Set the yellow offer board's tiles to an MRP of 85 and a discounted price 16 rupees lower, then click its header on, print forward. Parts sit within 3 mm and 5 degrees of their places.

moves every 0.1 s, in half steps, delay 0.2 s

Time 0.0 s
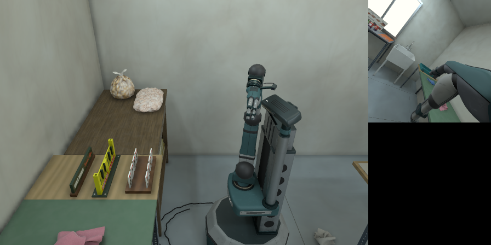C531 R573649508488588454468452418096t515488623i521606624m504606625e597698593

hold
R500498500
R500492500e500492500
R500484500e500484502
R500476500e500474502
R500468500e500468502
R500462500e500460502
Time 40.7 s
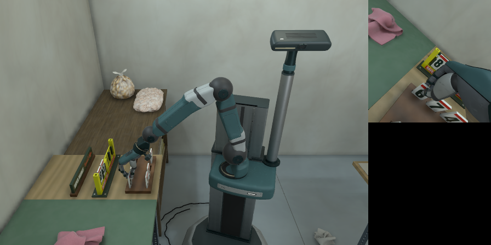C531 R436719497500600494400500498001t515538625i520555625m504555624e538618512

R492448505
R483434512500502500500
R465430526500506500500
R448438540502508500500
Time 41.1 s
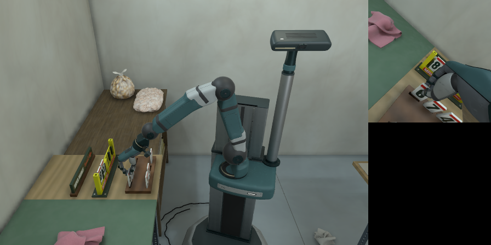C531 R435713497500600494400500498001t515538625i520555625m504554624e541617513

R439454553506506499500
R440468561508502499500
R444478564512498501500
R450488564512496501500
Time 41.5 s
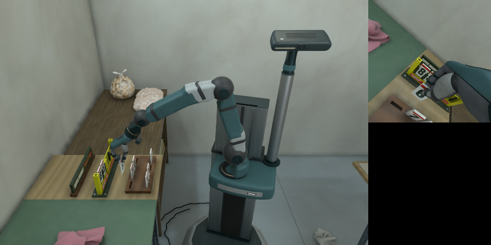C531 R426700505500600495400500502001t515538625i520555625m504554624e538618514

R454492561512494501500
R458494557512494501500
R465494546510494501500
R476496535508496501500
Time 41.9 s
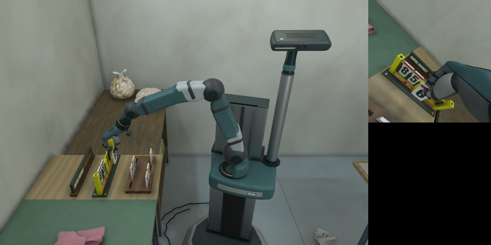C531 R415697518501600503400501500001t515538625i520555625m504554624e529621516

R486498520
hold
hold
hold
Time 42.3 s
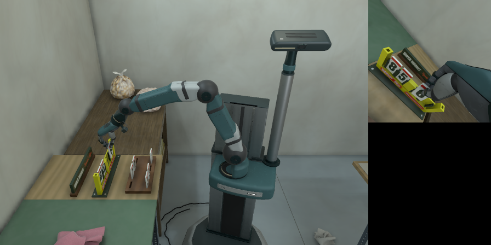C531 R410696525500600509400500497001t515538625i520555625m504554624e524623518

B496500500
B484500500
B470500500
B464500500
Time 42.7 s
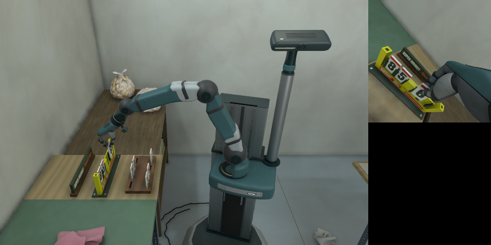C531 R410696526500600509400500497001t515538625i520555625m504554624e524623518

B470500500
hold
hold
hold
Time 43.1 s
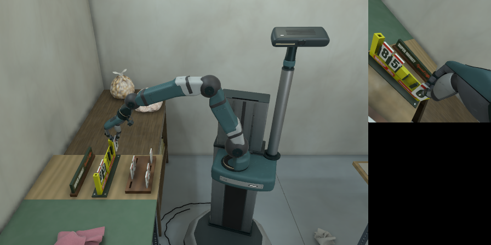C531 R414696539500600509400500497001t515538625i520555625m504554624e528623530

hold
hold
hold
hold
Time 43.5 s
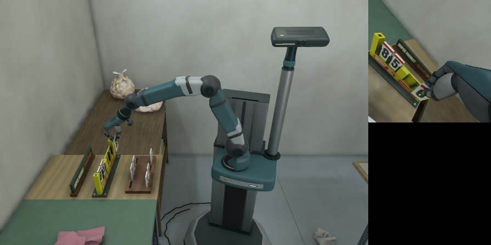C531 R414696539500600509400500497001t515538625i520555625m504554624e528623531

hold
R491502491
R480504478498500498500
R470506467496500496500
R466506461496500496500
